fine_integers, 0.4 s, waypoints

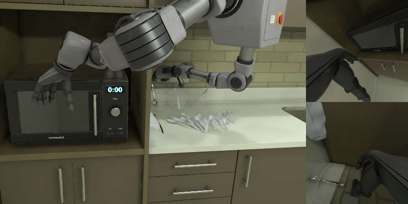R 599 -371 185, 68 -53 -51, 68 71 16, 17, tips 16 24 109, 23 68 110, 5 43 74, -11 40 66, -27 38 59. L 435 450 272, 0 0 -100, -100 0 0, 96, tips 15 12 123, 26 -105 124, 5 -106 125, -16 -106 122, -40 -102 103. Base. Camera -315 1012 574, 54 -79 -30, -82 -57 4
59913,-37146,18521,8802,19324,-2825,1709,1554,2389,10851,2285,6847,10977,500,4349,7419,-1129,3992,6576,-2707,3769,5896,43483,45016,27186,22199,-22226,3,9600,1503,1197,12309,2592,-10543,12443,500,-10619,12530,-1612,-10633,12168,-3972,-10202,10318,0,0,0

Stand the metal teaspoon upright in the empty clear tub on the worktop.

done
